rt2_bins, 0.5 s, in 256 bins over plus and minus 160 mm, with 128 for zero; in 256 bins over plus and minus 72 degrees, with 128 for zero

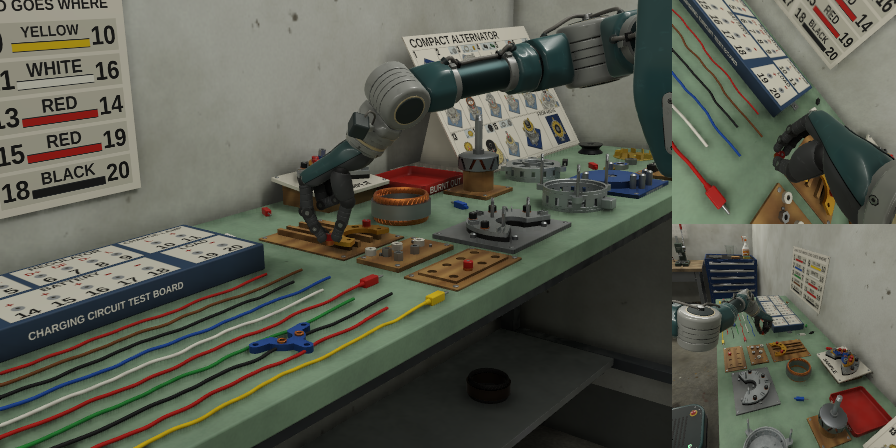R 592 6 49, -1 0 -100, 94 35 -1, 5, tips 15 34 124, 24 53 125, 6 56 125, -10 41 58, -22 41 52. Base. Camera -178 815 368, 66 -71 -27, -74 -67 -4

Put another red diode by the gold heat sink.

0 174 68 130 128 128 129 255 128 130 127 128 128 128 128 127 127 127 129 127 128 128 128 128 128 128
